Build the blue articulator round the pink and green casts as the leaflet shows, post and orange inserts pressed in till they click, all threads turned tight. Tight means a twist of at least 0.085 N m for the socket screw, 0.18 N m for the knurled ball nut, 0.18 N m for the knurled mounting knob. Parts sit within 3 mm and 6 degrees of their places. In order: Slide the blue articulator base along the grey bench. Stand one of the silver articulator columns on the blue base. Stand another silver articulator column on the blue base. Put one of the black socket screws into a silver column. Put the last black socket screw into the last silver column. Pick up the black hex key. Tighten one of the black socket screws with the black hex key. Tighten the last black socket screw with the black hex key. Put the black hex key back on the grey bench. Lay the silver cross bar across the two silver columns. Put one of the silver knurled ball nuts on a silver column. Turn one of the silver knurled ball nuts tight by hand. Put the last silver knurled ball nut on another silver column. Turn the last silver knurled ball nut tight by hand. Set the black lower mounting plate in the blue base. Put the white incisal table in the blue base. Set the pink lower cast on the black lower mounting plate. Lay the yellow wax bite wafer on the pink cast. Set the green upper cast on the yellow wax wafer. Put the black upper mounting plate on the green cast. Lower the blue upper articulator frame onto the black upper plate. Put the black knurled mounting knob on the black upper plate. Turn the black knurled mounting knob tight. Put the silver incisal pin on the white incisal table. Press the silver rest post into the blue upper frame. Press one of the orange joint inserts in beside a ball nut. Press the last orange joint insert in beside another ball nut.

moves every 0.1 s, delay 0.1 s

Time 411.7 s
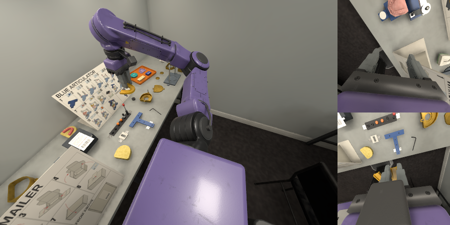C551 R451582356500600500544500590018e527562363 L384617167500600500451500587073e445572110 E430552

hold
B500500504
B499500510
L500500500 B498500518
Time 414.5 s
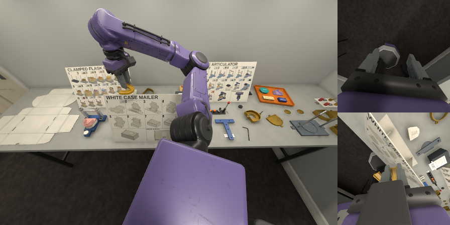C551 R451582355500600500544500590018e530561363 L384618167500600500451500587073e442572111 E430552

B493499568
R501500501 L500500501 B493499563
B493499556
L500500501 B494499551
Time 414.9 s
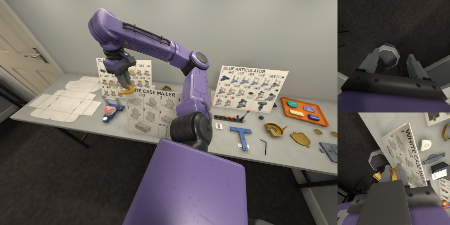C551 R451582356500600500544500590018e530561363 L384618167500600500451500587073e443572111 E430552

B495499543
B496499537
R500500501 L499500501 B497499529
B498500523
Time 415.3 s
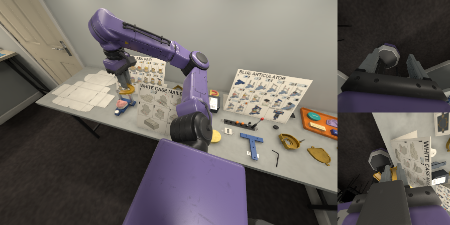C551 R451582356500600500544500590018e528561363 L384618167500600500451500587073e444572110 E430552

R501500501 B498500515
L500500501
hold
hold
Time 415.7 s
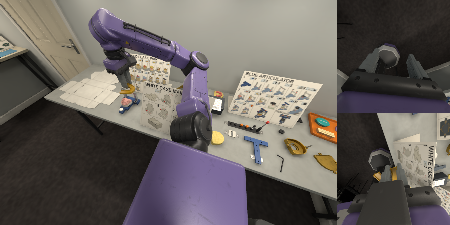C551 R451582356500600500544500590018e527562363 L384618167500600500451500587073e445572110 E430552

hold
R500500500
L500500500
hold
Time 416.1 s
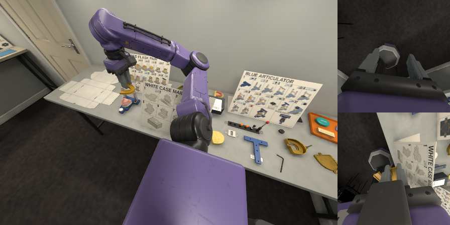C551 R451582356500600500544500590018e527562363 L384618167500600500451500587073e445572110 E430552

hold
hold
R496507506500503500500
R492516512500508500500
R487529522500516500500
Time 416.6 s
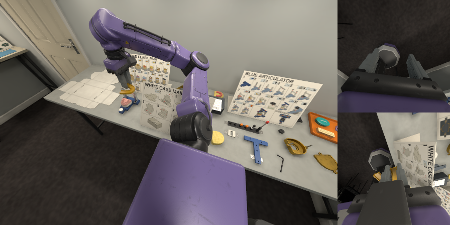C551 R451583357500600500546500589018e527562363 L384618167500600500451500587073e445572110 E430552

R483539530500524500500
R479546536500532500500
R478549538500537500500
R478548537501541501500
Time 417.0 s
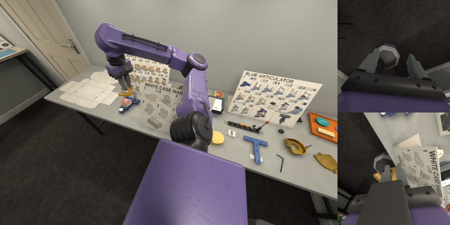C551 R445596366501600499569500572018e525563364 L384618167500600500451500587073e445572110 E430552

R479547536501543501500
R479546534501543501500
R479546534501543501500
R479546534501543501500
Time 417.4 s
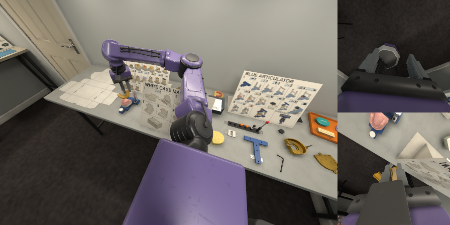C551 R438612378501600499595500531018e519563364 L384618167500600500451500587073e445572110 E430552

R479547535501543501500e473503500
R479549536501542501500e469505499
R479551536501541501500e464509498
R480552533501536501500e463510496
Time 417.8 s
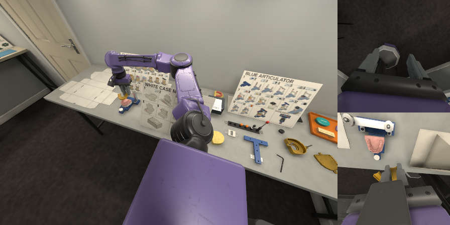C551 R431627390501600499599499483018e508564364 L384617167500600500451500587073e445572110 E430552

R483551529501530501500e463513495
R489543519501520501500e474514496
R494533510501511501500
R498519503501505501500
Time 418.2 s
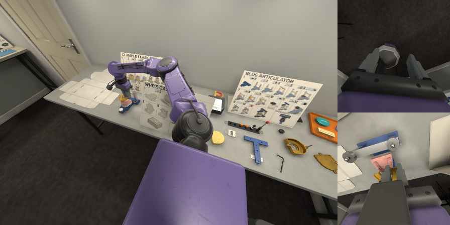C551 R426644398501600499588499452018e498568362 L384618167500600500451500587073e445572110 E430552

hold
hold
hold
hold
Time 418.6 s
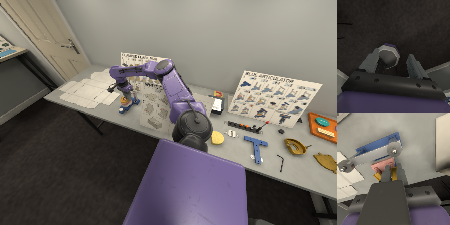C551 R425647399500600500586500450018e497569362 L384618167500600500451500587073e445572110 E430552

R497502503
R494503506
hold
R496502503
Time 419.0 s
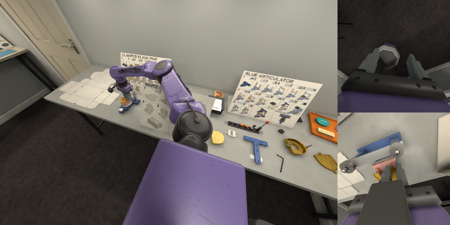C551 R424648400500600500586500450018e494570361 L384618167500600500451500587073e445572110 E430552

hold
hold
hold
hold
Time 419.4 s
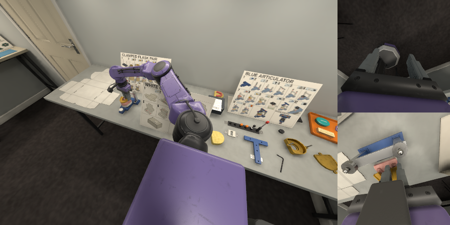C551 R423649400500600500586500450018e494570361 L384618167500600500451500587073e445572110 E430552

R500502500
R500504500
R501507500
R501507500
R500506500
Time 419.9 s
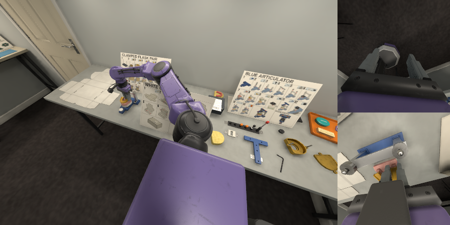C551 R424650400500600500586500450018e494571361 L384618167500600500451500587073e445572110 E430552

R500503500
hold
hold
R500501500500501500509
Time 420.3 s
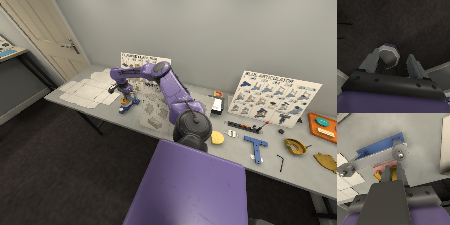C551 R424651400500600500586500450018e494571361 L384618167500600500451500587073e445572110 E430552

hold
hold
hold
hold
hold
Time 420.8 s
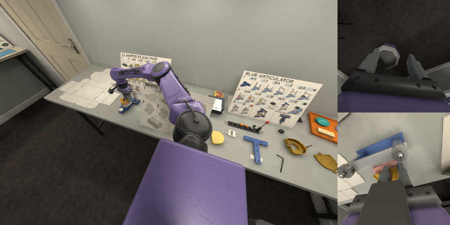C551 R424651400500600500586500449027e494571361 L384618167500600500451500587073e445572110 E430552

R500490499500499500500
R501479498500497500500
R506464491500491500500
R512455482500486500500
R516451475500481500500e538485507
